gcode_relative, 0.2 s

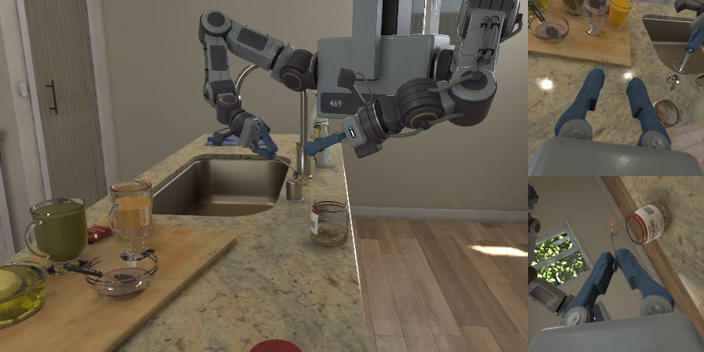R 312 -139 195, 22 86 -47, -11 -45 -88, 1. L 486 80 260, 11 -90 -43, -99 -12 0, 26. Base. Camera 1158 437 409, -79 -56 -26, -57 82 -1

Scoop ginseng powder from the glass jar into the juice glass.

T1 G91 G1 X19.2 Y-40.9 Z6.9 A-0.4 B0.3 C-4.2 S0.4
